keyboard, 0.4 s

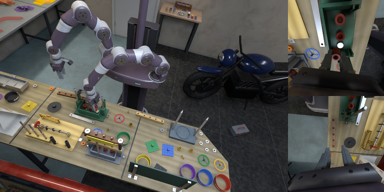R -454 871 850, 1 100 1, 2 1 -100, 36. L -219 1026 707, 12 99 -7, 48 0 88, 27. Base. Camera 1132, 10 77 64, 99 -13 0

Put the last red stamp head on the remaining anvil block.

L> d4 f25 w13 e1 l1 x27
